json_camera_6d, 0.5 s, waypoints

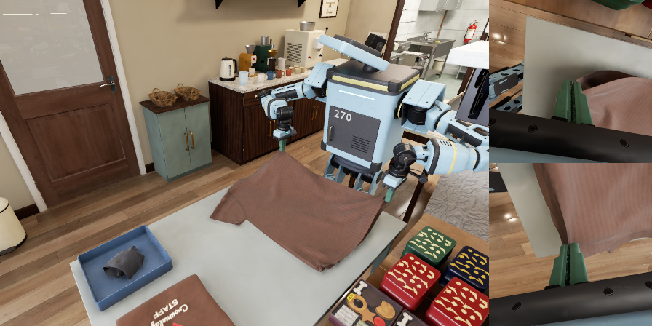R 208 -77 1477, 1 85 52, -75 35 -55, 2. L 590 145 1101, 1 85 53, -76 35 -55, 3. Base. Camera 1649, 0 -86 -51
{"right": {"position": [0.208, -0.077, 1.477], "rotation": [0.658, 0.386, -0.647, -0.753, 0.354, -0.555], "gripper": 0.002}, "left": {"position": [0.590, 0.145, 1.101], "rotation": [0.652, 0.396, -0.646, -0.758, 0.348, -0.552], "gripper": 0.003}, "base": [0.000, 0.000, 0.000]}

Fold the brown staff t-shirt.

{"right": {"position": [0.224, -0.058, 1.506], "rotation": [0.657, 0.386, -0.648, -0.748, 0.444, -0.494], "gripper": 0.001}, "left": {"position": [0.606, 0.165, 1.129], "rotation": [0.654, 0.395, -0.645, -0.751, 0.440, -0.492], "gripper": 0.005}, "base": [0.000, 0.000, -0.001]}
